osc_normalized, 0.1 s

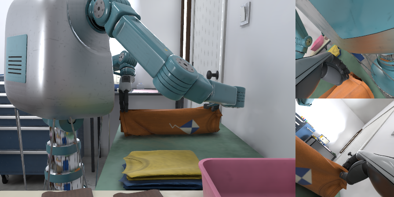R 481 -366 905, 47 46 -75, 56 50 66, 0, tips 15 42 122, 22 56 125, 4 56 125. L 213 -110 904, 3 3 -100, 68 73 4, 0, tips 13 -44 122, 21 -55 124, 5 -54 125. Base. Camera -451 -872 1097, 72 68 -15, 69 -73 1

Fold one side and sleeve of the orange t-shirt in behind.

[-0.025, -0.027, -0.048, 0.000, 0.000, 0.000, 1.00, 0.000, 0.000, 0.000, 0.000, 0.000, 0.000, 0.000, 0.000, 0.000, -0.033, -0.025, -0.048, 0.014, -0.013, 0.002, 1.00, 0.000, 0.000, 0.000, 0.000, 0.000, 0.000, 0.000, 0.000, 0.000, 0.000, 0.000, 0.000]
